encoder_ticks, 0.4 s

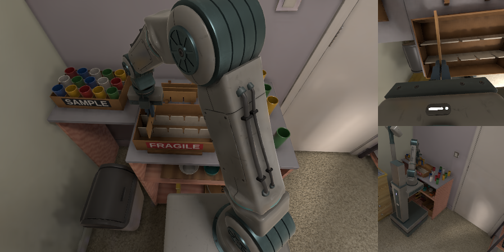R joints -36 26 2 105 -1 49 40, 450 296 133, 0 0 -100, -4 -100 0, 3. Torso joints 483. Base. Head 0 54. Camera -4 150 684, 58 0 -81, 0 -100 0
1639,2345,2065,3244,2040,2602,2503,3,483,0,0,2048,2048,2667

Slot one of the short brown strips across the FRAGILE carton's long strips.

1638,2375,2065,3260,2038,2555,2504,0,483,0,0,2048,2048,2667
